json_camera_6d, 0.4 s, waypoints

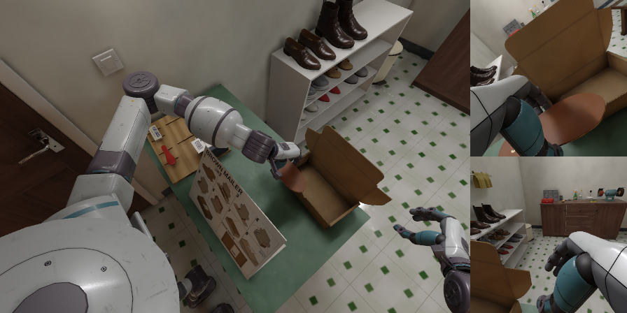R 519 195 662, -18 -2 98, 83 -53 14, 50, tips 21 23 153, 30 93 154, 6 93 154. L 195 40 879, 7 51 86, -84 49 -22, 72, tips 21 -13 153, 30 -106 155, 6 -104 155. Base. Camera 1735, -7 -50 -86
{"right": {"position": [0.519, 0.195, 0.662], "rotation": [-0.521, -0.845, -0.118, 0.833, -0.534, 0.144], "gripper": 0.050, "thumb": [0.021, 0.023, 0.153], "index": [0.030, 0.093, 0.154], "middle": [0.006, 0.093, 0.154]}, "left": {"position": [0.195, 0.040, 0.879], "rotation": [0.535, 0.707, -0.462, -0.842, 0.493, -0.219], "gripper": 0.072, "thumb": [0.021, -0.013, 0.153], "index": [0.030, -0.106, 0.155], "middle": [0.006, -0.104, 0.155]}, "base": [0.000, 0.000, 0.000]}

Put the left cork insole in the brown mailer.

{"right": {"position": [0.519, 0.195, 0.662], "rotation": [-0.522, -0.845, -0.119, 0.833, -0.534, 0.143], "gripper": 0.049, "thumb": [0.021, 0.023, 0.153], "index": [0.030, 0.093, 0.154], "middle": [0.006, 0.093, 0.154]}, "left": {"position": [0.305, 0.109, 0.846], "rotation": [0.533, 0.703, -0.470, -0.842, 0.495, -0.215], "gripper": 0.057, "thumb": [0.022, -0.027, 0.152], "index": [0.030, -0.095, 0.155], "middle": [0.006, -0.100, 0.154]}, "base": [0.000, 0.000, 0.000]}
